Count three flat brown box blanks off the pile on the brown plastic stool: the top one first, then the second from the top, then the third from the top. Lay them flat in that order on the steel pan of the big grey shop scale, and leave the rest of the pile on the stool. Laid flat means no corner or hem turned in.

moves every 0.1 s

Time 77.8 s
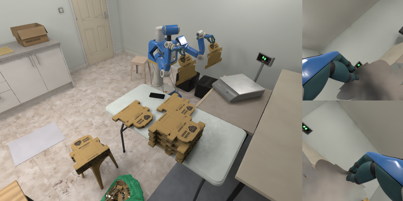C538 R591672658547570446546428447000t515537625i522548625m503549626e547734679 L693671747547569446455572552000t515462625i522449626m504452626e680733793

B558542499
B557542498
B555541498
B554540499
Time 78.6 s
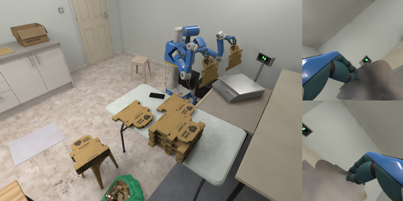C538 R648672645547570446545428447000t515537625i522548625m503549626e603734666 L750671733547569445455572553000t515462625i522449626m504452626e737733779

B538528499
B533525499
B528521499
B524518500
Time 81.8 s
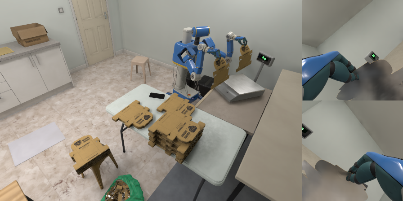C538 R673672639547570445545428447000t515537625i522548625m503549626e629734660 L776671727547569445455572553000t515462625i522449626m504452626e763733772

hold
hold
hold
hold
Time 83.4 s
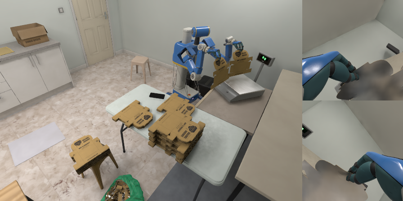C538 R673672639546570445545428447000t515537625i522548625m503549626e629734660 L747672688524564427480577561000t515462625i522450626m504452626e750737756

L488500448497508499500
L499499447497505499500
L509499447497502499500e495495491
L516499447497501499500e502488494
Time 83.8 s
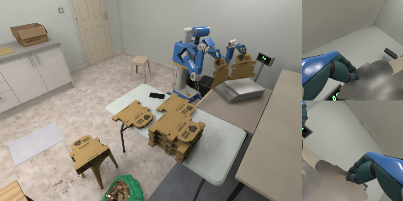C538 R673672639547570445545428447000t515537625i522548625m503549626e629734660 L746672668520562424484579560000t515462625i522450626m504452626e746736751

L519499449497500499500e501487493
L521498450497500499500
L521498450497500500500
L520499455497500500500e497481488
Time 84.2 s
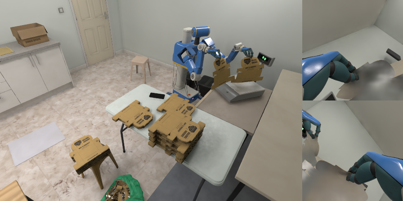C538 R673672639546570445545428447000t515537625i522548625m503549626e629734660 L754672644520559422485580558000t515462625i522450626m504452626e745730746

L517499462e504478494
L514498473498499499500e504482496
L511498482e501487496
L505506494
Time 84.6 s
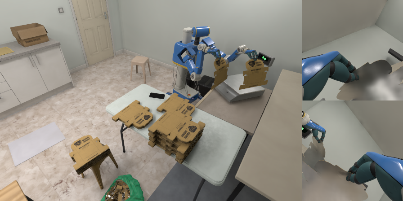C538 R673672639547570445545428447000t515537625i522548625m503549626e629734660 L759673632521558421486582556000t515462625i522450626m504452626e746722744

L500515506499500500500
L495522522
L492524534
L491526539
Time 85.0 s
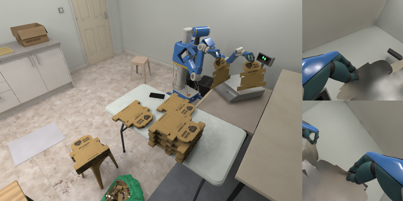C538 R673672639547570446545428447000t515537625i522548625m503549626e629734660 L756682641521557421486582555000t515462626i522450626m504452626e746732749

L490528540
L489531540
L489534539
L490537538
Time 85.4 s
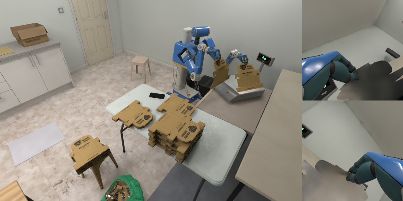C538 R673672639547570446545428447000t515537625i522548625m503549626e629734660 L752696657521557421486582555000t515462625i522450626m504452626e746748761

L490540537500500500500
L490543535499500500500
L491545532
L492546528499500500500
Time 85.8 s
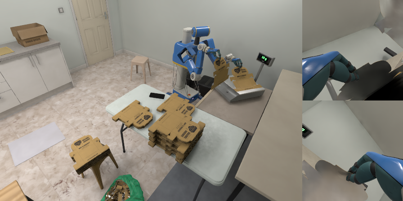C538 R673672639547570446545428447000t515537625i522548625m503549626e629734660 L749714670521556420485583554000t515462625i522450626m504452626e740764777

L494546524
L495545519
L496542515
L497536511
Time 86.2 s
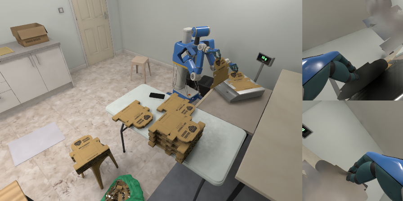C538 R673672639547570445545428447000t515537625i522548625m503549626e629734660 L747732677521556420485583554000t515462625i522450626m504451626e732775793

L497528508
L498521505
L499515503
L500508501
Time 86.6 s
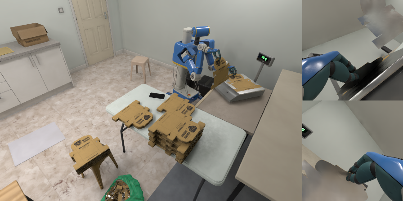C538 R673672639547570445545428447000t515537625i522548625m503549626e629734660 L747740679521556420485583554000t515462625i522450626m504451626e727778800

hold
hold
hold
hold
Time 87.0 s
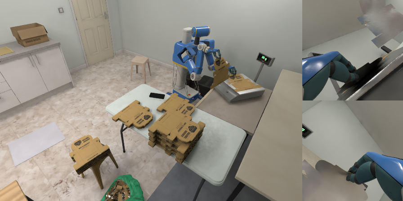C538 R673672639547570445545428447000t515537625i522548625m503549626e629734660 L747741679521556420485583554000t515462625i522450626m504451626e727778800

hold
L501498502
hold
hold
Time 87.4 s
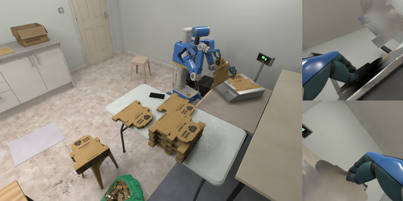C538 R673672639547570445545428447000t515537625i522548625m503549626e629734660 L747740679521556420485583554000t515462625i522450626m504451626e728778801

L500498501
hold
hold
hold
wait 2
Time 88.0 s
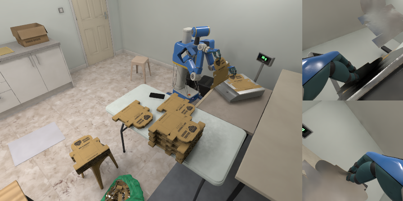C538 R673672639547570445545428447000t515537625i522548625m503549626e629734660 L747740679521556420485583554000t515462625i522450626m504451626e728778801

hold
hold
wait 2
L500496501
L500494501t501491497i499504499m501499499
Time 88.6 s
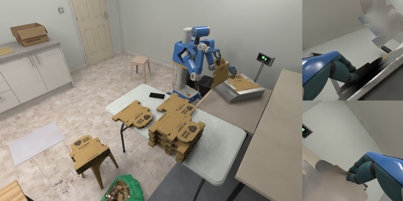C538 R673672639547570445545428447000t515537625i522548625m503549626e629734660 L747740679521556420485583554000t515462625i522450626m504451626e728777800

L500492501t500504498i500489501m500488500
L499493502t500513499i499483500m500482500
L498493505t500515499i499482500m500485499
L497493509t500512500i500487499m500488499
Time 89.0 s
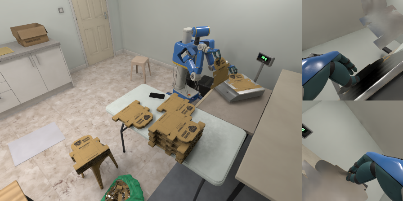C538 R673672639547570445545428447000t515537625i522548625m503549626e629734660 L747738679521556420485583554021t515471624i521436626m504436626e729777800

L496492515t500505500i500494499m500494500
L496490519
L499483518
L504475514501500500500
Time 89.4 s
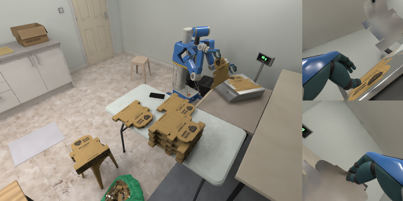C538 R673672639547570445545428447000t515537625i522548625m503549626e629734660 L746734686521556420485583554032t515477624i521430625m504430625e730777803

L515467509503500501500
R502499501 L525462506504500501500
R511499502499502500500 L532460507505499501500
R521499503499504500500 L534460512505496501500
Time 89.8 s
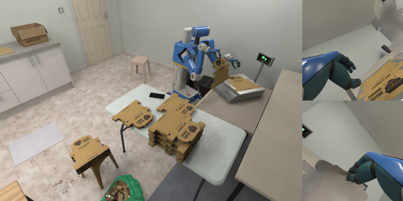C538 R674672639546570445544428447000t515537625i522548625m503549626e629734660 L755720689521560423484580558032t515477624i521430625m504430625e744768800

R533498504499506499500 L533462519504493502500
R543498505498508499500 L531463526503491502500
R551498505498509499500 L529464530503490501500
R557499504498510499500 L528465533502489501500
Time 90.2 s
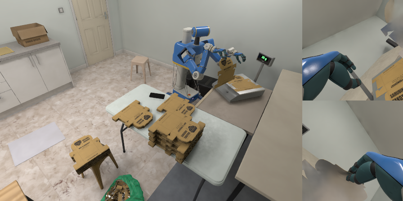C538 R691672640540568439538427443000t515537625i522548625m503549626e636732661 L768706698528565429476576560032t515477624i521430625m504430625e755757798

R559499504497510498500 L527467534502489501500
R559499503497510498500 L527467535502489501500
R558499502497510498500 L525467535502488501500
R558499501497510498500 L524468535502488501500
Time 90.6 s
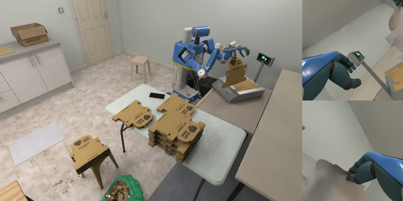C538 R714672639532566432528425441000t515537625i522548625m503549626e649726665 L780693711537567436465574558032t515477624i521430625m504430625e762748801

R558499499496509498500 L522472533502489501500
R558499497496508498500 L519475529502490500500
R558500495497507498500 L514480523501492500500
R556500494497506498500 L509484517501495500500
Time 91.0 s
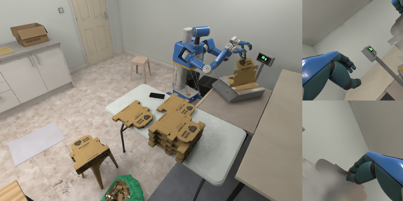C538 R739672638524562425519421441000t515537625i522548625m503549626e663719672 L789683723545569443457572554032t515477624i521430625m504430625e767739804

R549500492497505499500e522475516 L505491509500497500500
R541499490497503499500e516472511
R530498489497502498500e511474507 L498498500
R520500491e508485507
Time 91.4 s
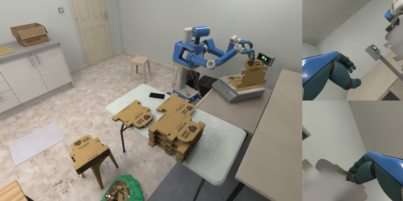C538 R757672634520558421515418444000t515537625i522548625m503549626e671708678 L791681726546569445455572553032t515477624i521430625m504430625e768738804

R509508498
R500516506
R494522517
R490525525
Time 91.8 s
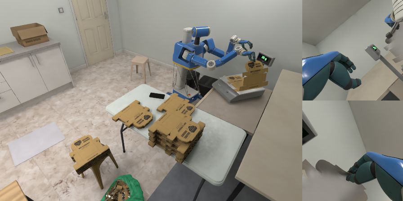C538 R759678636521557421515418445000t515537625i522548625m503549626e672712679 L791681726546569445456572553032t515477624i521430625m504430625e768738804

R488527533
R487528536
R488531538500500500500
R488534538e496526507
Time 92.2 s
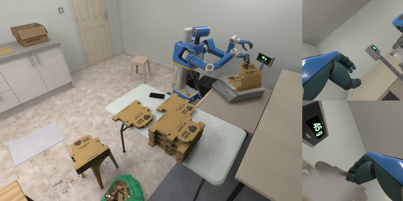C538 R755690650521557421515418445000t515537625i522548625m503549626e670723681 L791681726546569445456572553032t515477624i521430625m504430625e768738804

R488537537e496525508
R488540535e495527510
R489543533500501500500e494531513
R490545530499501500500e493533515
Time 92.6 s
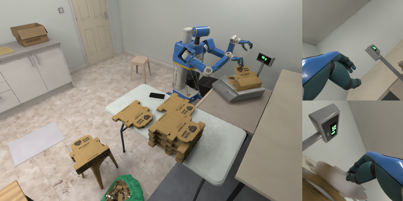C538 R751706664521557420515418445000t515537625i522548625m503549626e668734684 L790681726546569445456572553032t515477624i521430625m504430625e768738804

R491546526499500500500
R492545523
R493544518
R495542515
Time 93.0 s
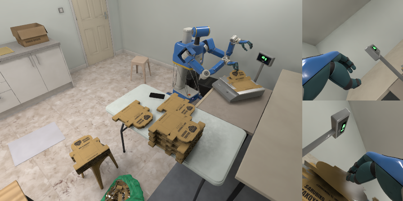C538 R748725674521556420515417446000t515537625i522548625m503549626e664747690 L791681726546569445456572553032t515477624i521430625m504430625e768738804

R496536511
R497529507e494511506
R497521503e496506503
R498515501
